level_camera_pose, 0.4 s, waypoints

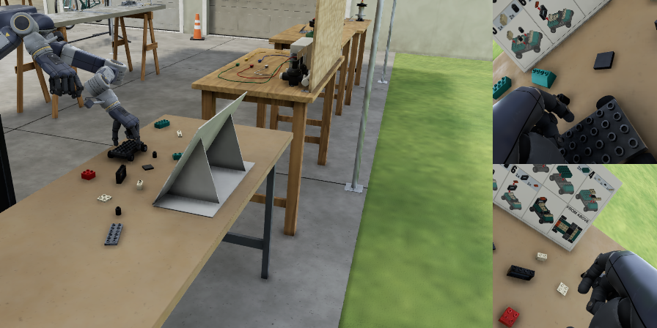R -535 413 1395, 0 100 0, 92 0 -40, 24, tips 16 20 106, 16 74 107, 6 43 74, -10 40 66, -22 39 60. L -416 643 1609, 0 100 1, -96 0 29, 53, tips 15 -1 124, 15 -93 125, 6 -43 75, -10 -40 66, -21 -39 59. Base. Camera 684, 1 40 92, 100 -4 0
R366603599500600500592500460024t500500500i500500500m500500500r500500500l500500500 L396661652500600501404500529053t500500500i500500500m500500500r500500500l500500500 B500500500

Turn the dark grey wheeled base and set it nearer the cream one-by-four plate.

Rl500500501 L396662652500600500404500529048t500495500i500505500r500500499
